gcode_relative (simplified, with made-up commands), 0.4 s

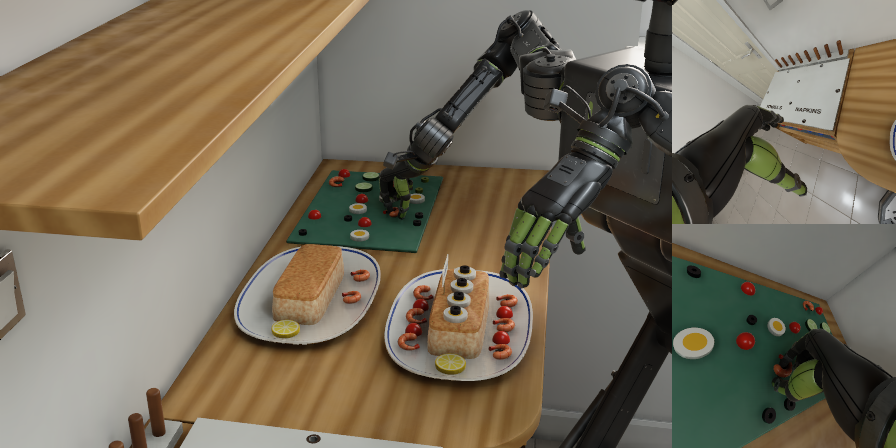R 132 -577 23, -1 -1 -100, 11 -99 0, 9, tips 15 29 125, 15 64 125, 6 44 75, -10 41 66, -21 39 59. L 429 178 317, 0 0 -100, -100 0 0, 96, tips 15 12 123, 21 -106 124, 4 -106 125, -13 -107 122, -28 -104 102. Base. Camera 1171 916 858, -46 -78 -43, -85 52 -4

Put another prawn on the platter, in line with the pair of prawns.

T1 G91 G1 X0.0 Y0.5 Z-1.8 A0.0 B0.0 C0.0 S0.6
T1 M100 (thumb) -0.2 7.1 0.1
T1 M100 (index) 1.5 -6.7 0.7
T2 G91 G1 X-0.1 Y0.3 Z0.0
